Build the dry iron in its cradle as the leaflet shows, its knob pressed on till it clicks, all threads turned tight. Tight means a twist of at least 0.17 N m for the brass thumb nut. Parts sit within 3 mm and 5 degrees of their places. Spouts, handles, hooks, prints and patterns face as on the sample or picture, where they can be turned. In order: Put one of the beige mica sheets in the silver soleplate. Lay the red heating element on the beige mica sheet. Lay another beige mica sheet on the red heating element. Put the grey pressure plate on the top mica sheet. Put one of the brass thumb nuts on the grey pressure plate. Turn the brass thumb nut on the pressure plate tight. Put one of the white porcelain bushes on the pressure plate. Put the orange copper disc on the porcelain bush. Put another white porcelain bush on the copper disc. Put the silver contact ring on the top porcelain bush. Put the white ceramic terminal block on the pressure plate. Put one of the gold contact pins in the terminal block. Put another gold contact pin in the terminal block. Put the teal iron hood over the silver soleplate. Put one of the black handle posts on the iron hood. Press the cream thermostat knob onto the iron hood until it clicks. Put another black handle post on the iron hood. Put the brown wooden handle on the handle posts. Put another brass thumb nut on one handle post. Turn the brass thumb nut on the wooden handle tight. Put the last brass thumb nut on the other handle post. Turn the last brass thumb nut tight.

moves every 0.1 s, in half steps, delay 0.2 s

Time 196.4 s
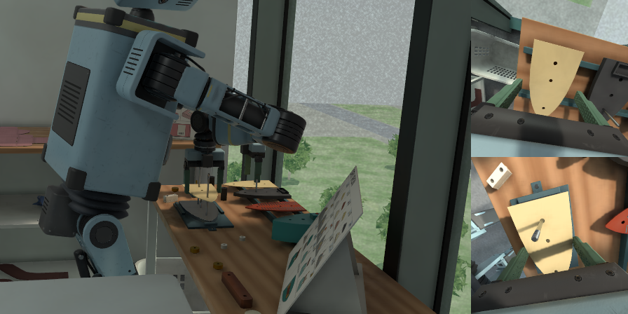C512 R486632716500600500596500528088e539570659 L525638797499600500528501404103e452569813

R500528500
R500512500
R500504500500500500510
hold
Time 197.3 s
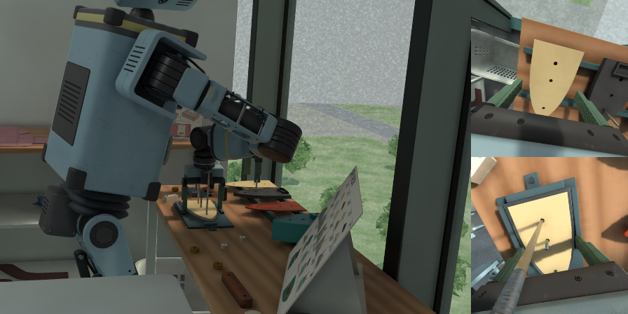C512 R486642716500600501596500528098e537575658 L525638797499600500528501404103e452569813

R500446500
R500428500499502498500
R506424498500510500500
R530436496500530500500
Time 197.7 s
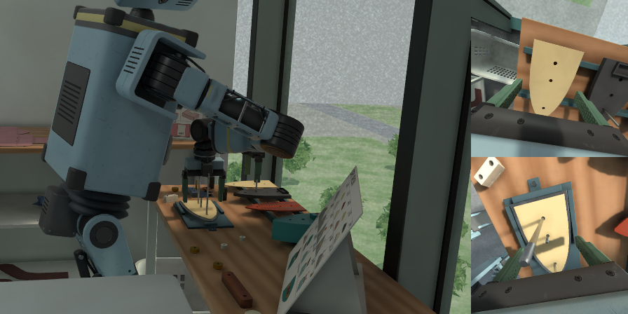C512 R486635716501600501596499528098e538573659 L525638797499600500528501404103e452569813

R558456492500552500500
R579476492500562500500
R593488497500564500500
R595498504501564502500
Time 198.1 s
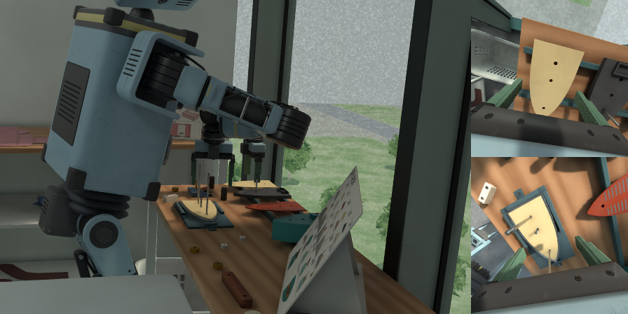C512 R495623715501600501600499500098e542566655 L525638797499600500528501404103e452569813

R595506513500564500504
R595512521500564500500
R594516532502562499500
R588522540502562499500
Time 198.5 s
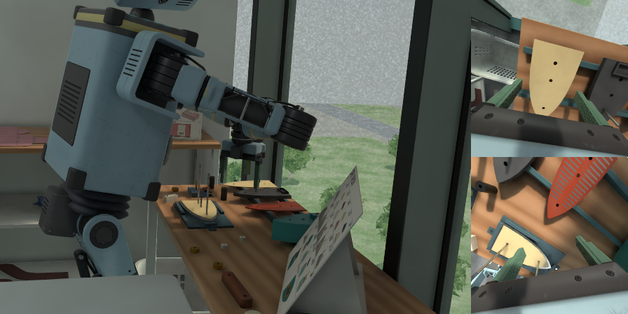C512 R516623716500600500588500452102e544564644 L525638797499600500528501404103e452569813

R584528547500564500500
R574534550500562500500
R563540547501558498500
R540542530501544498500
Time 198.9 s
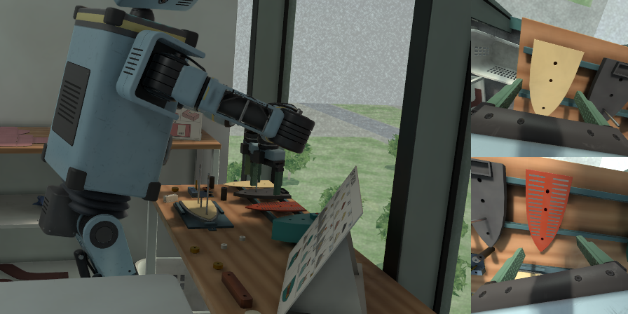C512 R535628725499600500556500417102e543566647 L525638797499600500528501404103e452569813

R518536518502528499500
R507520509502514499500
hold
R500500500499500498500
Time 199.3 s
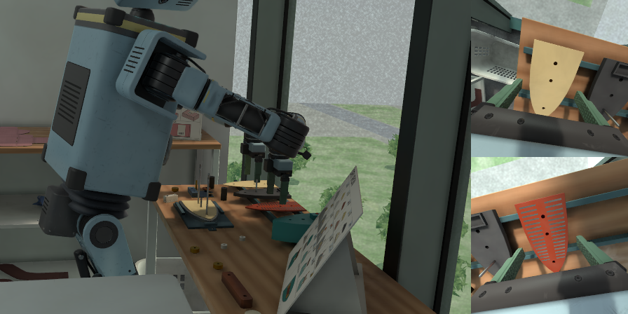C512 R542636731499600500529501404102e540571653 L525638797499600500528501404103e452569813

hold
R498502501
R500514500
R500528500
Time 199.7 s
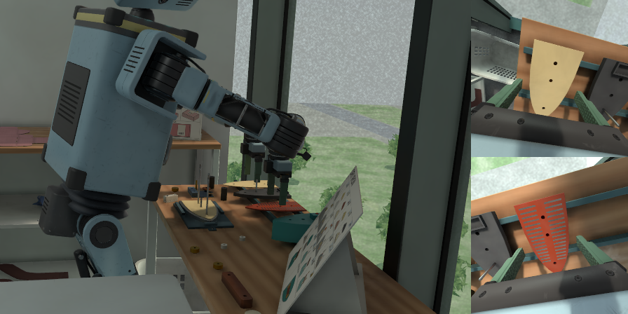C512 R543636731500600500528500404102e540571654 L525638797499600500528501404103e452569813

R500530500
R500524500
hold
hold
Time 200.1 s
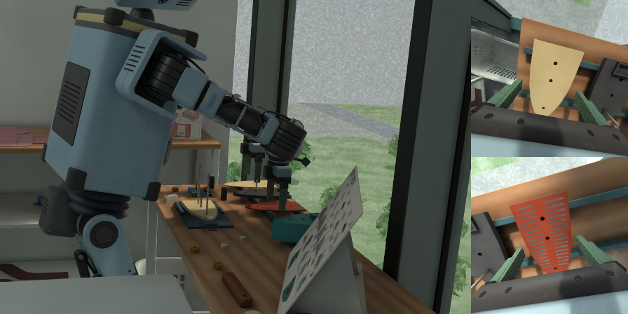C512 R543642731500600500528500404102e539573654 L525638797499600500528501404103e452569813

R500500500500500500476
hold
hold
hold
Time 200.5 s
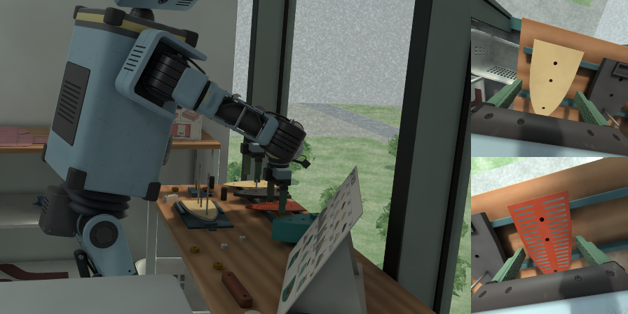C512 R543643731500600500528500404092e538574655 L525638797499600500528501404103e452569813

hold
hold
R498474501500494500500
R493446498500488500500
R480424495500474500500
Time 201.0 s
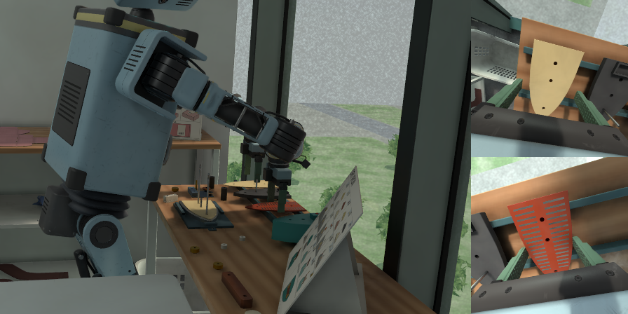C512 R542642731500600500529500404088e538574655 L525638797499600500528501404103e452569813

R461420488500460500500
R446424484500452500500
R434432481498448501500
R426440479498446501500
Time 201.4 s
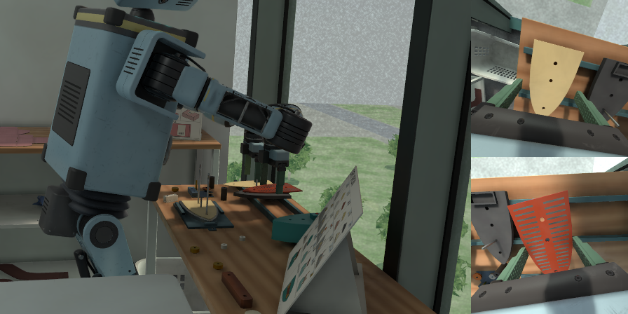C512 R537626729501600501550501413088e542568652 L525638797499600500528501404103e452569813

R423446478498446501500
R421452477500446500500
R414456476501446502500
R412462475498442501500
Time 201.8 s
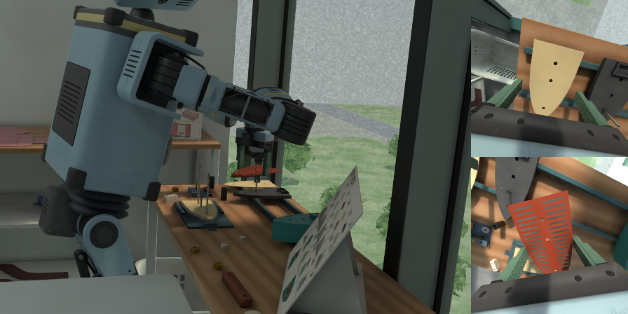C512 R521613725501600501580500440088e544562650 L525638797499600500528501404103e452569813

R412468477498440501500e501480527
R412476477500440500500
R415484478501440502500
R426500479499442502500
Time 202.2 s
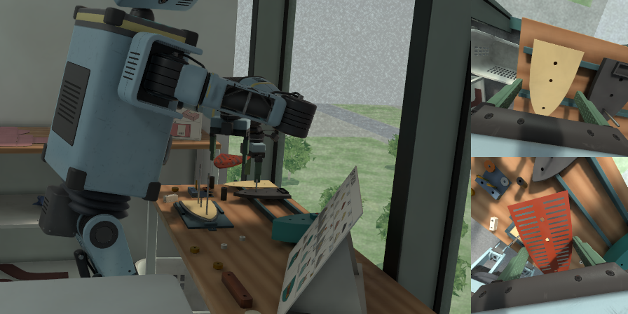C512 R502605719501600501598500481088e544558654 L525638797499600500528501404103e452569813

R441514483498446501500
R466528491500464500500
R487532497500482500500
R498520499
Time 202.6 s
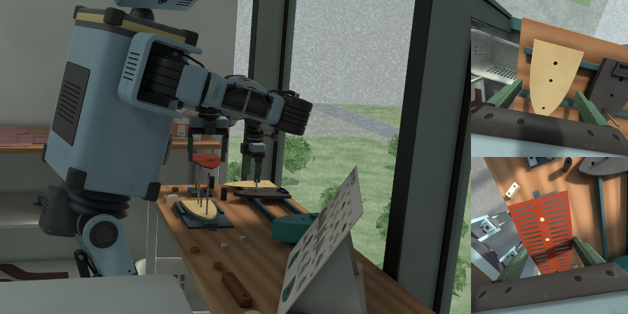C512 R487606715500600501597500523088e543558661 L525638797499600500528501404103e452569813

R500506500500498500500
hold
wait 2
R502502499
R502506501
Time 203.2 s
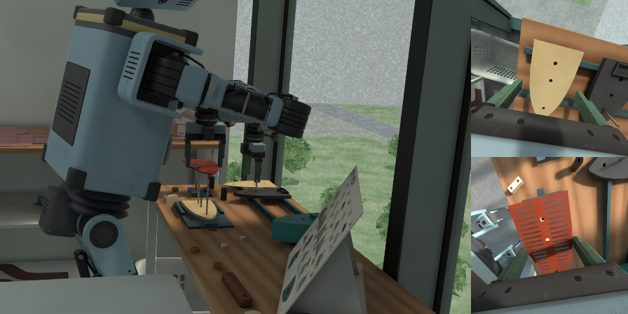C512 R486610715500600501596500528088e542560661 L525638797499600500528501404103e452569813

R501508502
R500510500
R500508500
R500504500
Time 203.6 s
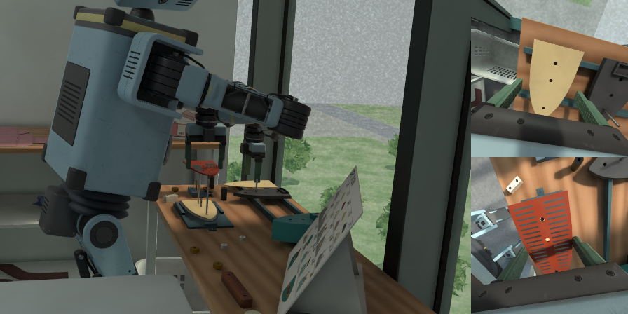C512 R486611715500600501596500528088e542561661 L525638797499600500528501404103e452569813

hold
hold
R502522499
R502546501
R502558499501502502500
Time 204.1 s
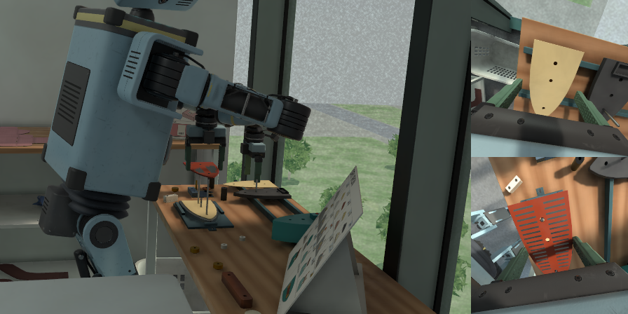C512 R486612715500600501596500528088e542562661 L525638797499600500528501404103e452569813

R500562500
R500566500 L500504500
R500564500 L498510499
R500562500 L495518497
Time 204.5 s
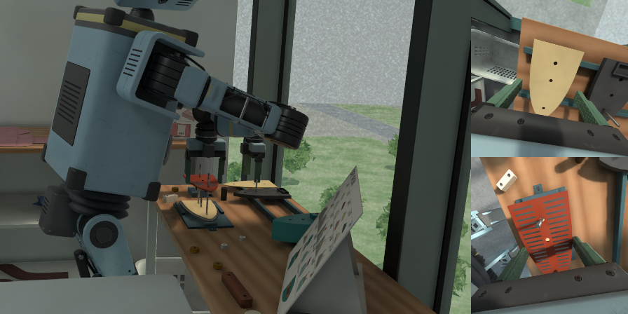C512 R486624715499600501596501527088e540568658 L525638797499600500528501404103e452569813

R500560500 L496518499
R500546500 L498516499
R501528502 L500514500
R500514500 L500512500
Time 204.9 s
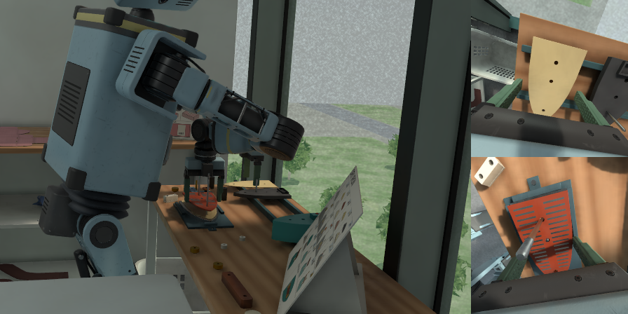C512 R486638715499600501596501527088e538574657 L524641797499600500528501404103e451570813

R500504500 L500508500
L500504500
hold
R500500500500500500510 L500500500500500500478
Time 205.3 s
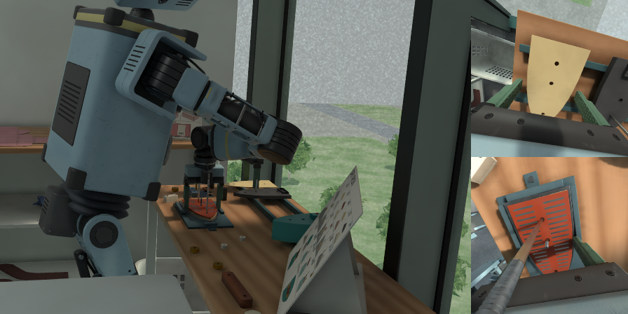C512 R486642715499600501596500527088e537576656 L524643797499600500528501404103e452571812

hold
hold
hold
hold
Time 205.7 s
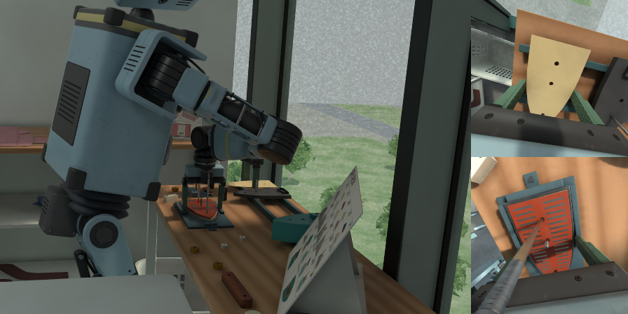C512 R486642715499600501596500527098e537576656 L524644797499600500528501404089e452571812

hold
R500472500 L499472498500496500490
R502442499500502500500 L498446492500490500500
R512424499500514500500 L490432478500478500500
R526422497500528500500 L478436460500468500500
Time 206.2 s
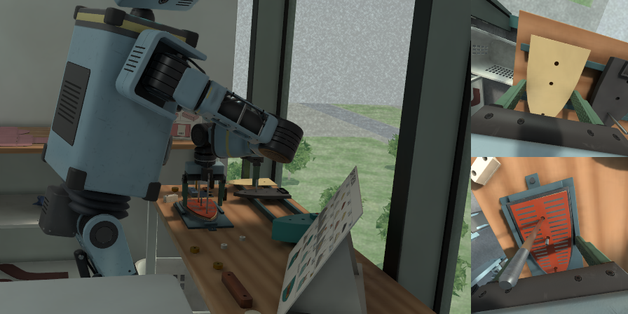C512 R486638715499600501596500527098e537575657 L524639796499600500530501405088e451571813

R556432492500546500500 L475438447500464500500
R580448490500558500500 L472448439498464501500
R597462489500562500500 L469456434499466502500
R601470488498562501504 L468458430501466502500
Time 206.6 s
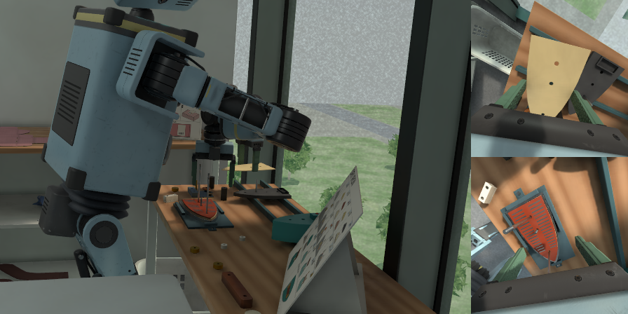C512 R495622714500600501600500500098e542567653 L520626787500600501552501414088e449567816

R603476488498562501500 L465462429500464500500
R603482488500560500500 L465466427500464500500
R599490489500562500500 L464468425498464501500e517502487
R591498491499562498500 L464470423498464501500
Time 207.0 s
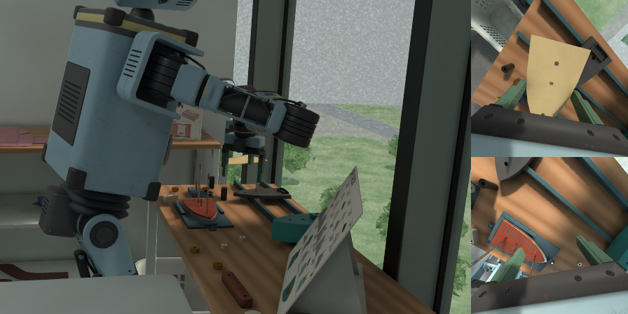C512 R518616712499600501589501455102e545562640 L513617772500600501573501431088e450567816

R562508493499550498500 L464472423500464500500e526494482
R532514497500532500500 L464476425500464500500e534482482
R514510498500516500500 L464476425498464501500e539470483
L464480423498464501500e542466478
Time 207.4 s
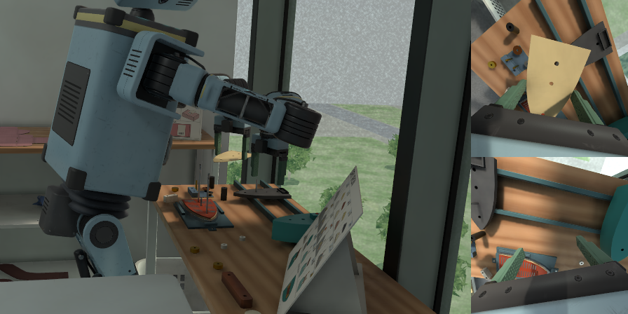C512 R534616710500600500564501423102e545560633 L505610755501600502588500453088e454567812

L464480425500464500500e542470472
L465484427499464502500e540486464
L465488429499464502500e541484461
L466492431500464500500e540484458
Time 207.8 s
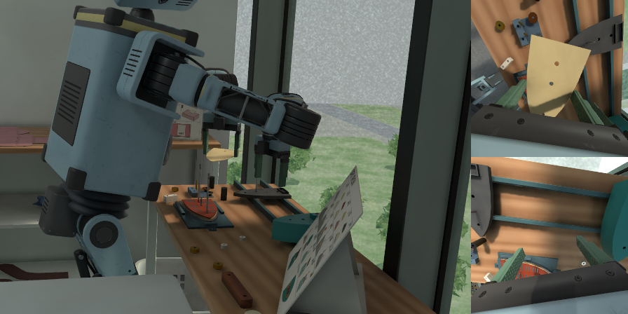C512 R535617710500600500560501420102e545561632 L497606738501600502598500479088e463561807

L469496434500464500500e538490456
L470502438498464501500e534486457
L475510449498466501500e527494463
L481518462500468500500
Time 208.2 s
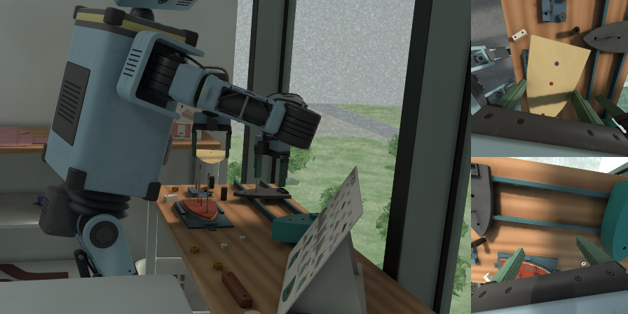C512 R535617710500600500560500420102e545561632 L490605723500600502600500506088e472558798

L489528476500478500500
L497526490500488500500
L499518498
hold
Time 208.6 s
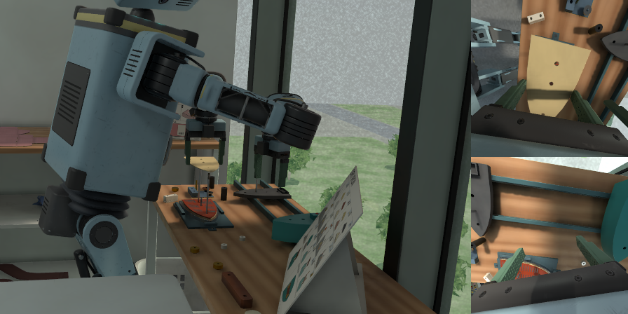C512 R535617710500600500560500420102e545561632 L487609716500600502597499526088e476560791

L501500502
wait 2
L500502500
L502504501
L502506501
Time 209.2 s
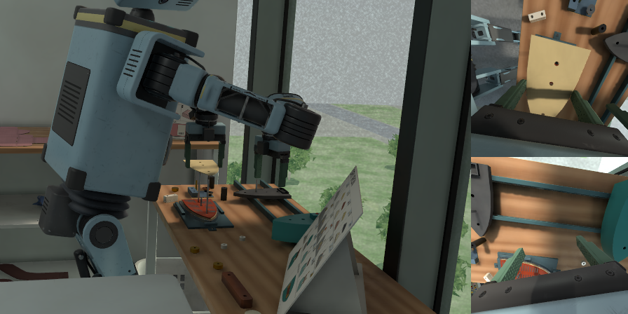C512 R535617710500600500560500420102e545561632 L487611716500600502596500527088e476561791

L500508500
L500508500
L500506500
L500502500
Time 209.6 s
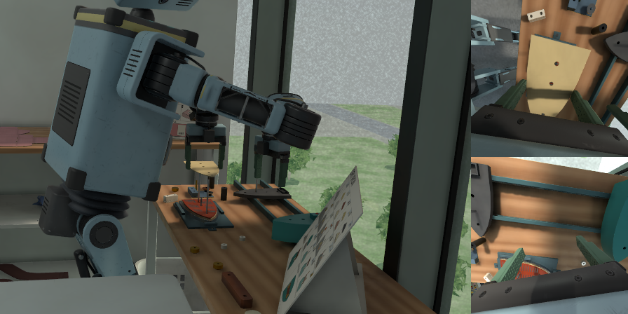C512 R535617710500600500560500420102e545561632 L487612716500600502596500527088e475562791

hold
hold
L500520500
L500542500
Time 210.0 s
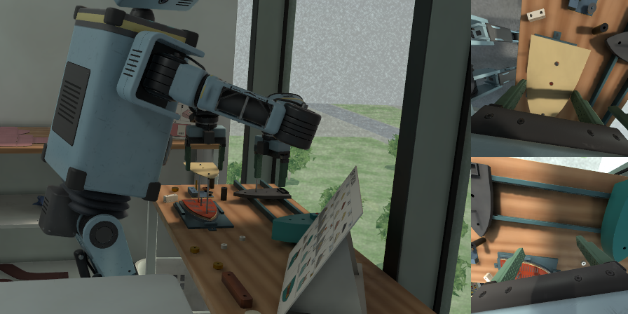C512 R535617710500600500560500420102e545561632 L487613716500600502596500527088e475562791

L500556500
L500560500
L500562500
L500562500
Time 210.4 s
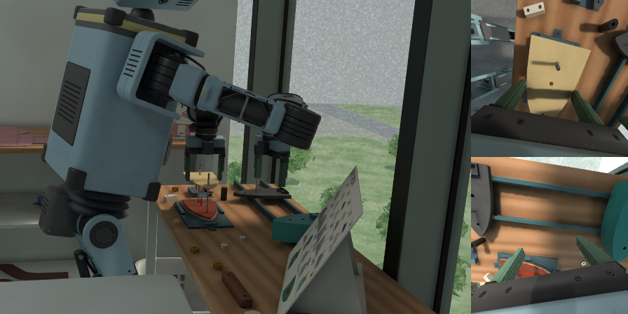C512 R535617710500600500560500420102e545561632 L487623716500600502596500527088e474566791

L500562500
L500558500
L500542500
L500526500
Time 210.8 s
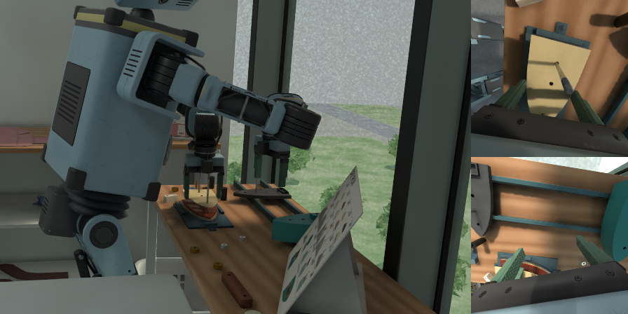C512 R535617710500600500560500420102e545561632 L487637716500600502596500527088e471573790

L498512501
L500504500500500500510
hold
hold
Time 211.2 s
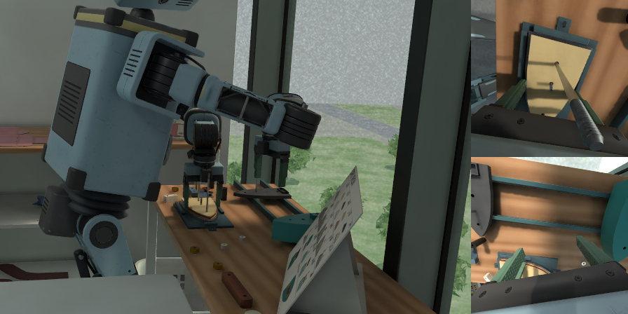C512 R535617710500600500560500420102e545561632 L486642716500600502596500527088e469576789

hold
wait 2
R499490525500506500500 L500470500
R499482554500512500500 L499442502500498500491e511468509
R496488582500516500500 L491434521500492500500
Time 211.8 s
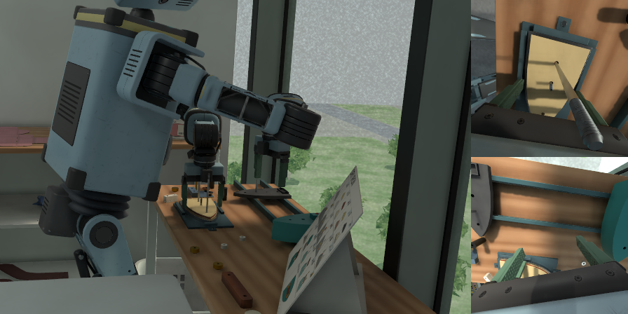C512 R535617710500600500560500420102e545561632 L486641716500600502596500527098e469576789

R495500599500518500500 L481442543500484500482
R496508603500520500500 L468464571500480500500
R496510605502520499500 L461484590500478500480
R496516605502520499500 L459498599500478500500
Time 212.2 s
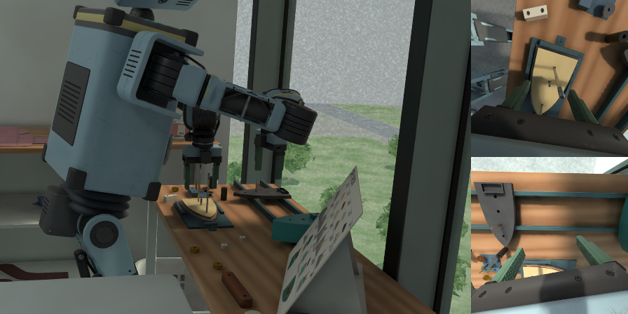C512 R534616729499600500549500413102e544561649 L484628723500600502594499535071e469570795

R496522603499520498500 L457502599500478500481
R497530599499518498500 L457508597498480501500
R498536588502516499500 L457512597498480501500e398476572
R498538561502512499500 L457516597501480502500e395474563
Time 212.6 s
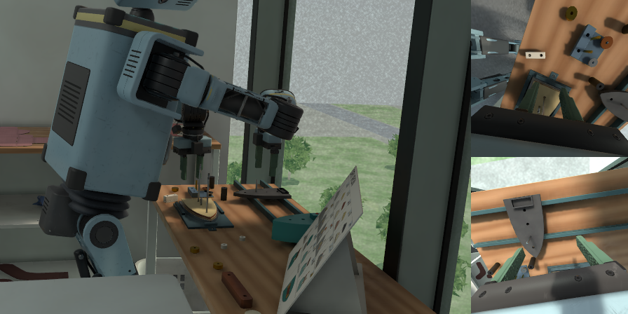C512 R533620751499600500536500407102e538563671 L474627744500600501587499550038e452567814

R499534534502508499500 L458520595501480502500e389476550
R502518514 L461528590500478500500
L463538583500478500500
R500502500 L473542560500484500500
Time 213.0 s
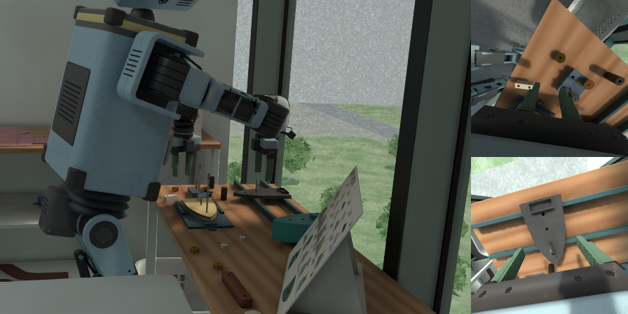C512 R533627763499600500528500404102e529565685 L465631765499600501578500563038e429562828

L488536532502490499500
L497522513502494501500
hold
hold
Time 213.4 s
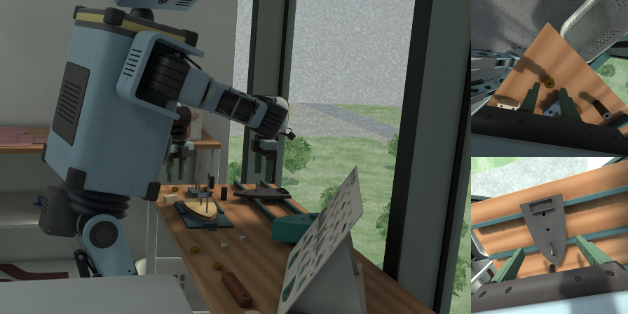C512 R533627763499600501528501404102e529565686 L460639776499600501570500571038e413561831

R500500500
R500504500
R500520500 L500500500
R500538500
R500552500
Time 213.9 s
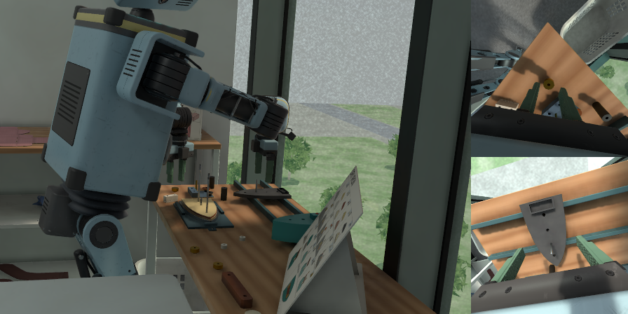C512 R533628763499600501528501404102e529565686 L460639776499600501570500571038e413561831

R501556502
R501544502
R500530500
R500516500
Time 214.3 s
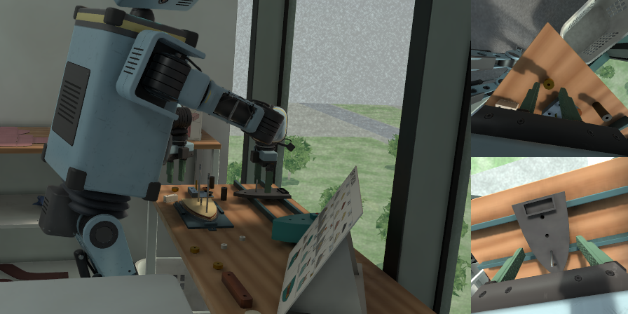C512 R533638763499600500528501404102e526570687 L460639776499600501570500571038e413561831

hold
R500500500
R499498498499500498473
hold
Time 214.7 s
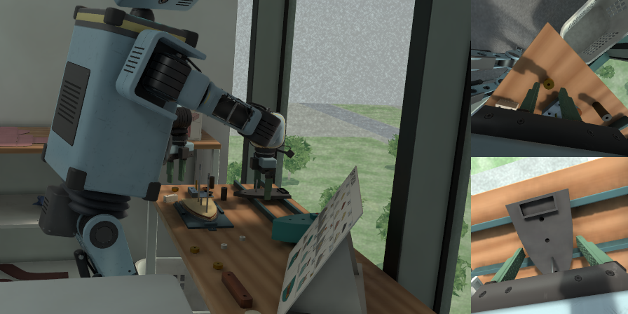C512 R533642763499600501528501404102e524572688 L460639776499600501570500571038e413561831

R500500500
hold
hold
hold
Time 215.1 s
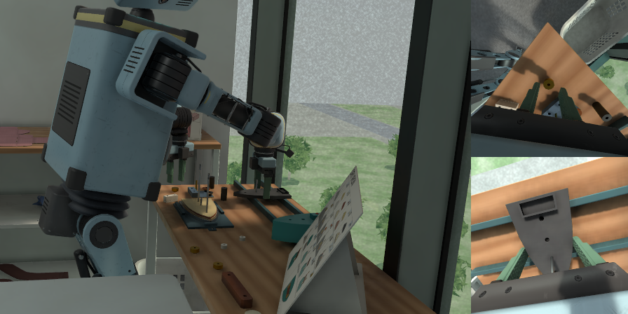C512 R532642763500600500528500404088e524572687 L460639776499600501570500571038e413561831

R502488499
R502476499
R501468502
R499466504
R499472502
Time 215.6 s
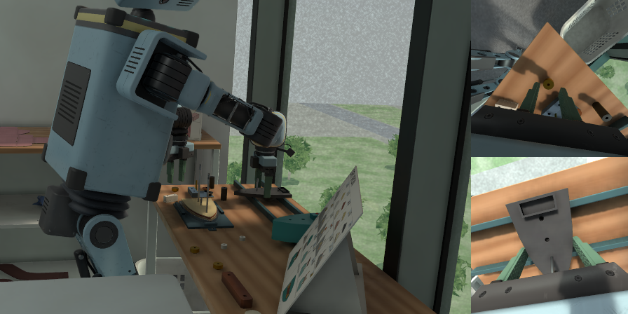C512 R533640763500600500528500404088e525571687 L460639776499600501570500571038e413561831

hold
hold
hold
hold
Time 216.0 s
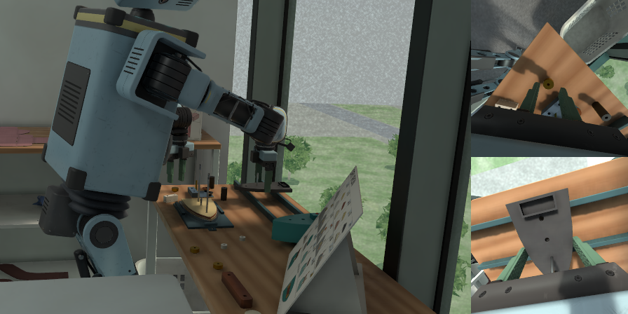C512 R533637763500600500528500404088e526569687 L460639776499600501570500571038e413561831

R498492501
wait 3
R495466497500492500500
R492438492500482500500
R479420479501470498500e534466472
